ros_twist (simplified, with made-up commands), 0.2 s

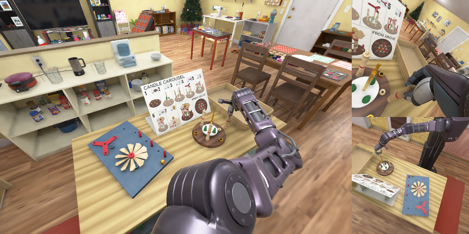R 49 -726 187, 0 0 -100, 5 -100 0, 9, tips 13 30 104, 20 51 105, 4 51 105, -8 36 47, -18 35 43. Base. Head -66 42. Camera 81 -81 694, 30 -68 -67, -92 -40 0

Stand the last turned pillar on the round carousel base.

twist: {linear: {x: 0.064, y: -0.047, z: -0.055}, angular: {x: 0.03, y: 0.03, z: -0.13}}
gripper: {position: 0.000}
thumb: {thumb_x: 0.000, thumb_y: 0.000, thumb_z: 0.000}
index: {index_x: 0.000, index_y: 0.000, index_z: 0.000}
middle: {middle_x: 0.000, middle_y: 0.000, middle_z: 0.000}
ring: {ring_x: 0.000, ring_y: 0.000, ring_z: 0.000}
little: {little_x: 0.000, little_y: 0.000, little_z: 0.000}
cmd_vel: {linear: {x: 0.000, y: 0.000}, angular: {z: 0.00}}
head: {pan: 0.00, tilt: 0.00}
